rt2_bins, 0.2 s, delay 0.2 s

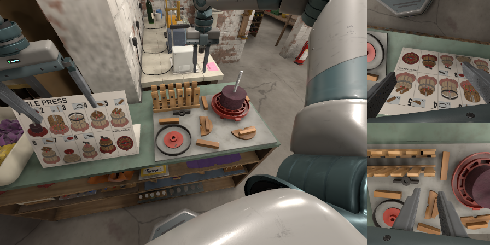R 648 -373 270, -1 0 -100, -43 -90 0, 33. L 522 142 334, 0 0 -100, 0 100 0, 128. Base. Camera 125 -34 610, 58 -28 -76, -44 -90 0

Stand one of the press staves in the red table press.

0 131 127 114 128 129 64 188 128 128 128 128 128 128 0 128 128 128
